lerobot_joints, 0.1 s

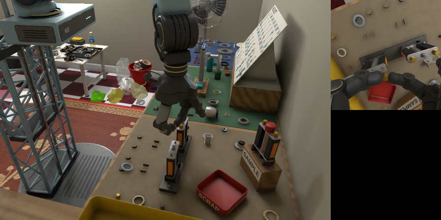R joints 12 47 -26 109 38 33 -123, 592 -329 923, 0 1 -100, 51 86 2, 8, tips 0 -18 157, 30 106 171, 0 14 160, -30 110 169. Torso joints 621. Base. Camera 635 -916 1359, -10 84 -54, 99 12 0
{"j1.pos": 12.1, "j2.pos": 47.4, "j3.pos": -25.6, "j4.pos": 109.0, "j5.pos": 38.1, "j6.pos": 32.6, "j7.pos": -123.0, "grip.pos": 6, "thumb_x.pos": 0.0, "thumb_y.pos": -17.8, "thumb_z.pos": 157.4, "index_x.pos": 30.3, "index_y.pos": 105.6, "index_z.pos": 170.8, "middle_x.pos": 0.0, "middle_y.pos": 14.0, "middle_z.pos": 159.7, "ring_x.pos": -30.3, "ring_y.pos": 110.3, "ring_z.pos": 168.6, "t1.pos": 620.6, "forward.pos": 0.0, "left.pos": 0.0, "turn_left.pos": 0.0}

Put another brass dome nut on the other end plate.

{"j1.pos": 12.2, "j2.pos": 50.0, "j3.pos": -27.1, "j4.pos": 105.4, "j5.pos": 40.3, "j6.pos": 33.9, "j7.pos": -116.2, "grip.pos": 0, "thumb_x.pos": 0.0, "thumb_y.pos": -16.2, "thumb_z.pos": 157.0, "index_x.pos": 30.3, "index_y.pos": 105.5, "index_z.pos": 170.9, "middle_x.pos": 0.0, "middle_y.pos": 11.2, "middle_z.pos": 158.4, "ring_x.pos": -30.3, "ring_y.pos": 115.0, "ring_z.pos": 165.0, "t1.pos": 620.8, "forward.pos": 0.0, "left.pos": 0.0, "turn_left.pos": 0.0}
